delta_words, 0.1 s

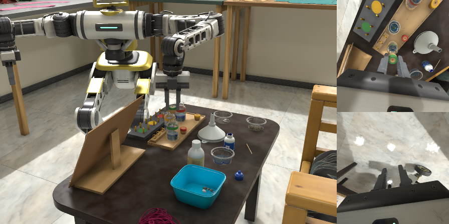R -613 414 1292, -1 100 0, -45 0 90, 30. L 11 453 1105, 0 100 0, 100 0 -4, 24. Base. Camera 586, 0 39 92, 100 1 0

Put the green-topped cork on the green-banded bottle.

L right 0 close 24 B500500500
